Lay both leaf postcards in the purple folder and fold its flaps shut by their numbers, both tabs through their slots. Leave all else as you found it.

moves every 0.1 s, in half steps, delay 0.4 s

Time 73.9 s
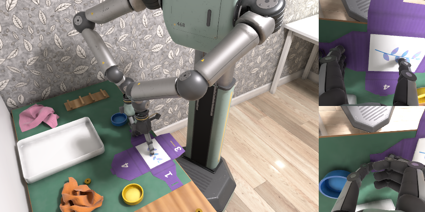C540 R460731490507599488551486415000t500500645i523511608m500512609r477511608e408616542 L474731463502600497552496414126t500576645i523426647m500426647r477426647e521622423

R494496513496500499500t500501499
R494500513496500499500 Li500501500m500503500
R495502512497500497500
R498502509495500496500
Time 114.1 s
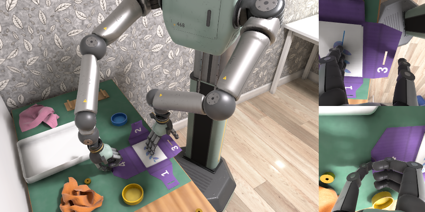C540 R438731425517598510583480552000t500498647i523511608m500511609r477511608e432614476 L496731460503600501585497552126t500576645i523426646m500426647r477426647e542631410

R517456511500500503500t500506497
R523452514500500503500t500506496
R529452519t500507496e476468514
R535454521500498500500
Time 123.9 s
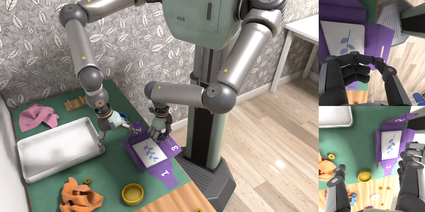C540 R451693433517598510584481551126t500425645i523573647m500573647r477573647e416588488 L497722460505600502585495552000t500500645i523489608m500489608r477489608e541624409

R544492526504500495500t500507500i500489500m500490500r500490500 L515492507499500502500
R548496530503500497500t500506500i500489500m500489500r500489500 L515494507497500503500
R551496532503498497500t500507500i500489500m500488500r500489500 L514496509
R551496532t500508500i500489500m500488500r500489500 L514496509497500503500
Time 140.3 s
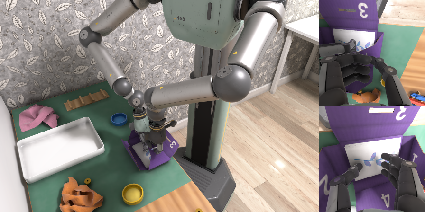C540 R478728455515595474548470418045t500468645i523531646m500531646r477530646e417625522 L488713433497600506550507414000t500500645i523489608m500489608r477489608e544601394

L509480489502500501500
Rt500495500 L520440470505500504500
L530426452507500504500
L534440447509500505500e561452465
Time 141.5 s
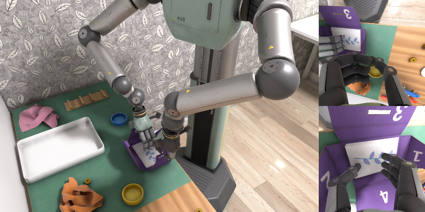C540 R478725455515595474548469418049t500464645i523531646m500531646r477530646e416624523 L499700414490598516549519415000t500500645i523489608m500489608r477489608e567590383

Lt500522507i500490521m500491521r500490521
Lt500546508i500467537m500467537r500466537
Lt500560502i500450533m500451533r500450533
Lt500556495i500448516m500449516r500448516
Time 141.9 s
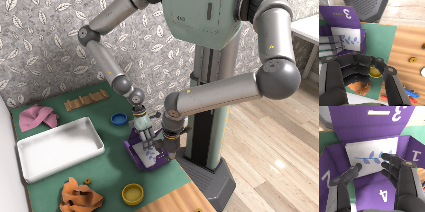C540 R478725455516595473548469418047t500466645i523531646m500531646r477530646e416624523 L499700414490598517549519415000t500500645i523489608m500489609r477489608e567590383

Lt500538492
Lt500522492m500485498
Lt500510496i500495499m500495499r500495499
Lt500505498
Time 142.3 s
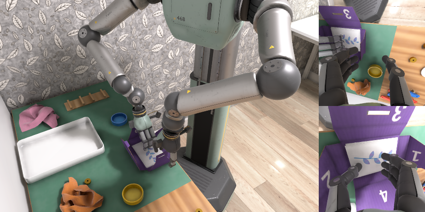C540 R478725455516595473548469418046t500466645i523531646m500531646r477530646e416624523 L499700414490598517549519415078t500545653i523450647m500450648r477450647e567590383

R502492501 L503500500t500499499i500504500m500503500r500504500
R500480503 L505502497502500501500t500494500i500508500m500507500r500508500
R498464506498500499500 L508506491503500503500t500491500i500510500m500510500r500510500
R496450507 L509508486506500502500t500490499i500510499m500510499r500510499
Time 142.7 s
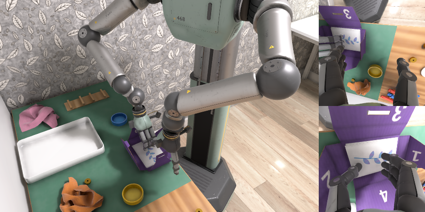C540 R478725455516595473548469418046t500466645i523531646m500531646r477530646e416624523 L499700414490598517549519415126t500574646i523426647m500427647r477426647e567590383

R495440509498500499500 L508508484506500502500t500491499i500510499m500510499r500510499
R495438509 L510510482505500504500t500493500i500511500m500510500r500511500
R494440510498500499500e481468507 L510510482505500504500t500494500i500511500m500511500r500511500
R493446515e481468510 L508510484505500504500t500493499i500511500m500511500r500511500
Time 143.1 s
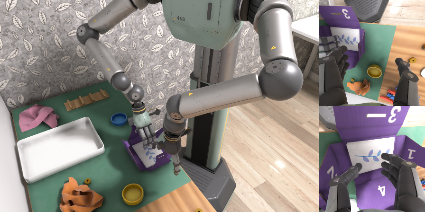C540 R477720456516595473548468418046t500466645i523531646m500531646r477530646e415622525 L500701413489598518549521416114t500567646i523436647m500436647r477436647e569590383

R489454522498500499500e484470523 L508508484505500504500t500492499i500511500m500512500r500511500
R484466528497500497500 L510508482506500502500t500492499i500511500m500511500r500511500
R476478538496500499500 L508508484506500502500t500491500i500512500m500512500r500512500
R472488547496500499500 L508510484505500504500t500490500i500512500m500512500r500512500
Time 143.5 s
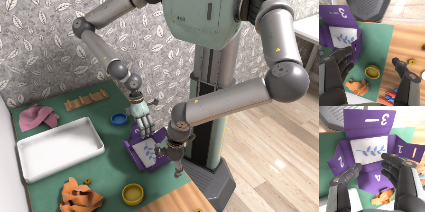C540 R476707458517594472548467418046t500467645i523531646m500531646r477530646e411616527 L502703409487597522549526416093t500559646i523449646m500449647r477449646e572591383

R469494552497500497500 L510510485505500504500t500490500i500505500m500505500r500505500
R468496554497500497500 L509510486505500504500t500490500i500505500m500505500r500505500
R469498552497498497500 L505510488505500504500t500490500
R468498551496500499500 L505510491507500504500t500489500
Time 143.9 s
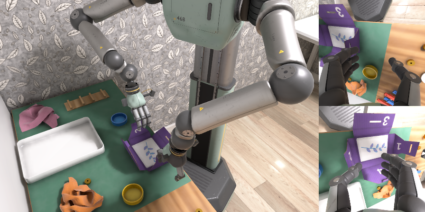C540 R471700464518594470547465419046t500467645i523531646m500531646r477530646e407610536 L503705405485595526548530418070t500550645i523462646m500462647r477462646e575592382

R468498554496500499500 L505510491507500504500t500494499i500504499m500504499r500504499
R468498554495500496500 L502510494505500504500t500499500i500501500m500501500r500501500
R469500552495500496500 L501512496505500504500t500498500
R469498550496500499500 L501512498506500502500t500495500i500502500m500502500r500502500
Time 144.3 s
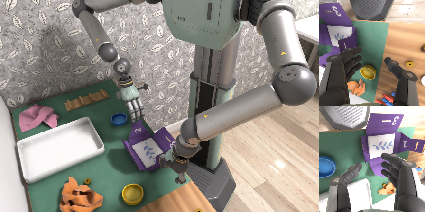C540 R464700475520592467547462420046t500467645i523531646m500531646r477530646e407603553 L504708402483594530547535419053t500539645i523468646m500468647r477468646e578594382

R475498539494500498500 L500510500506500502500t500486497i500506499m500506499r500506499
R486498523494500495500 L497510503506500505500t500499500i500499500m500499500r500499500
R497498500491500495500 L496512507506500505500
R511500475490500494500 L495514509506500505500
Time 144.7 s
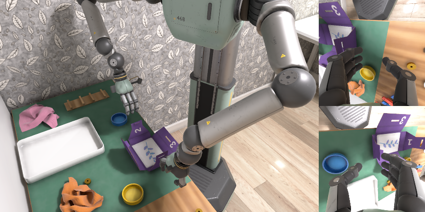C540 R457699487521591464546458421046t500467645i523531646m500531646r477530646e409594568 L505711400480592534546540421047t500535645i523470646m500469647r477470646e578596383

R517508467490498494500 L494512510505500504500
R513522472491498495500 L494514513506500502500
R506538487494500498500 L493512515507500504500
R501548498 L493512515507500504500
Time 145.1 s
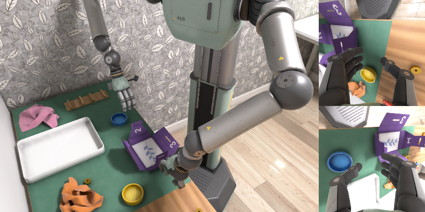C540 R454699489524588459544452424046t500467645i523531646m500531646r477530646e411589574 L504713402478590538545544423043t500531644i523470646m500470646r477470646e578599384

R499556507498500499500 L493512515506500505500
R498558509498500499500e498528477 L491512514506500505500
R498552506497500500500 L493512515505500504500
R497540503 L494510510503500503500
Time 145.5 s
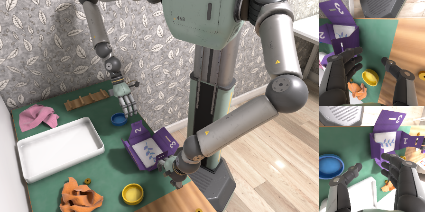C540 R456705484527585455543447427046t500467645i523531646m500531646r477530646e410594571 L502716404475587543544550425045t500532645i523469646m500469647r477469646e577602385

R501526506 L498504506503500503500
hold
hold
R502498501
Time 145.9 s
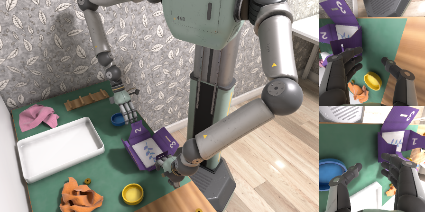C540 R455717485528584453543446428046t500467645i523531646m500531646r477530646e410601567 L500719407473584546542554427046t500532645i523469646m500469647r477469646e575606386

hold
hold
hold
hold
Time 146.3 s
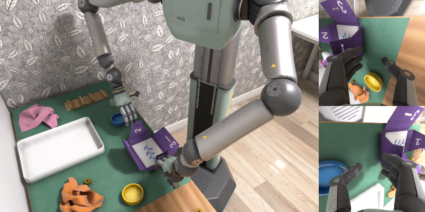C540 R455719486528584453543446428046t500467645i523531646m500531646r477530646e411603566 L499719408472584547542555428046t500532645i523469646m500469647r477469646e575607386

L504500501
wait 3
R515494479 L488496524
R527488458 L474494546e479502503
R527488458498500499500 L471494557502500501500
